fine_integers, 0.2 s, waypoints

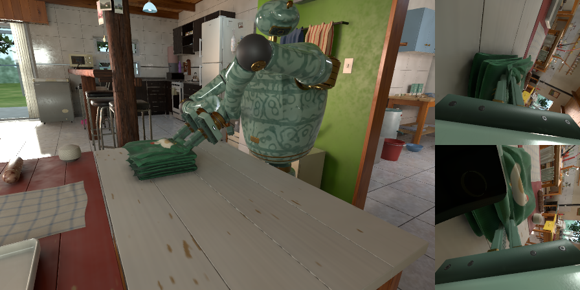R 495 -63 86, 82 0 -58, 58 0 82, 8. L 494 50 88, 82 0 -57, 57 2 82, 7. Base. Camera 821 802 338, -49 -82 -29, -86 50 2
49480,-6345,8587,16505,16446,8518,777,49438,5047,8817,16225,16484,8534,691,0,0,0

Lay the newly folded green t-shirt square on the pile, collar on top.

49003,-6325,8408,16337,16259,8725,462,49059,5048,8639,16015,16324,8642,406,1,9,4
